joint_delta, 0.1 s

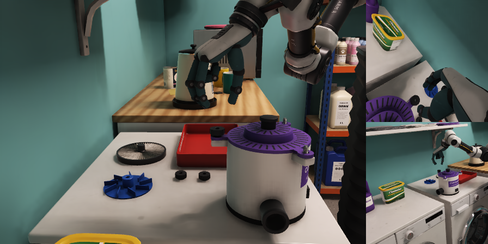R joints 34 21 88 -7 -96 41, 539 -444 224, -1 0 -100, 62 -78 0, 40, tips 15 19 124, 24 74 125, 6 75 126, -10 40 66, -21 39 60. Torso joints 460. Base. Camera 1108 -275 354, -88 -38 -28, -38 92 -3

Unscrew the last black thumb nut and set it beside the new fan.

R491498493498516505500t500500500i500500500m500501500r500500500l500500500 B500500500
